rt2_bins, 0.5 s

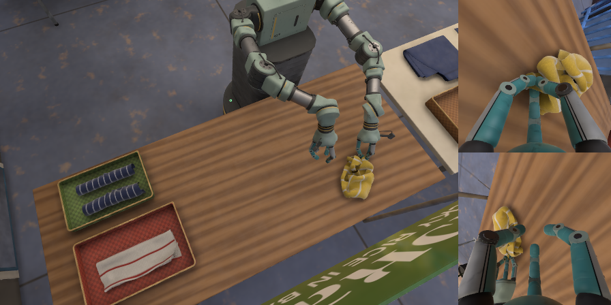R 736 -143 145, 47 -1 -88, -88 0 -47, 36, tips 0 -26 147, 23 13 147, -23 13 147. L 797 101 26, 62 -16 -77, 74 -19 64, 0, tips 0 8 148, 7 0 147, -8 -5 148. Base. Camera 933 -688 1203, -34 16 -93, 42 91 1

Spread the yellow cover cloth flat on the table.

0 128 128 128 128 128 128 190 128 128 128 128 128 128 128 128 128 114 132 150 130 134 131 217 128 128 128 128 128 128 128 128 128 128 128 128
